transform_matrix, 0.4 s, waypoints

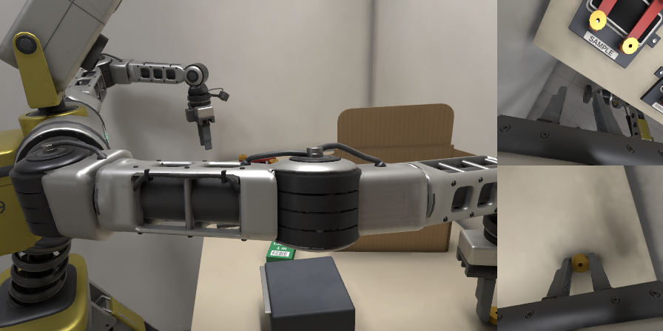R 567 -436 17, 0 0 -100, 81 -59 0, 27. L 388 351 112, 0 0 -100, -3 -100 0, 42. Base. Camera 110 -674 423, 35 87 -35, 91 -40 -9
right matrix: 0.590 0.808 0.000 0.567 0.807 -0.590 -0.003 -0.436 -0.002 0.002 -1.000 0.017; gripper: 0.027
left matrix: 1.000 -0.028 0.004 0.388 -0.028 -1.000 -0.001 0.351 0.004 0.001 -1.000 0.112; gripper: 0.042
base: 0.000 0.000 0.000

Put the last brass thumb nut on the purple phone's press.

right matrix: 0.543 0.840 0.000 0.567 0.840 -0.543 -0.004 -0.436 -0.003 0.002 -1.000 0.037; gripper: 0.017
